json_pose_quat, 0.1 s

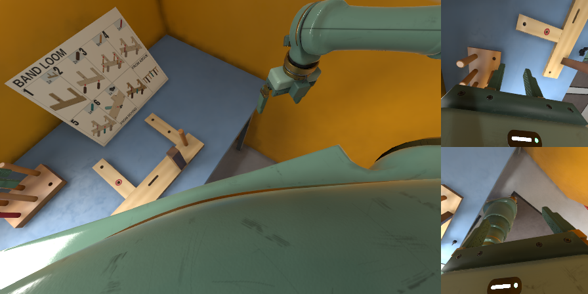R 350 -258 230, -2 0 -100, 1 -100 0, 110. L 359 489 197, 1 -21 -98, -80 -59 11, 40. Base. Camera 110 4 628, 37 -13 -92, -30 -95 2
{"right": {"position": [0.350, -0.258, 0.230], "rotation": [0.002, 1.000, 0.005, -0.008], "gripper": 0.110}, "left": {"position": [0.359, 0.489, 0.197], "rotation": [0.089, 0.891, -0.442, 0.052], "gripper": 0.040}, "base": [0.000, 0.000, 0.000]}

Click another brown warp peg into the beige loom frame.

{"left": {"position": [0.354, 0.548, 0.181], "rotation": [0.031, 0.903, -0.429, 0.014]}}
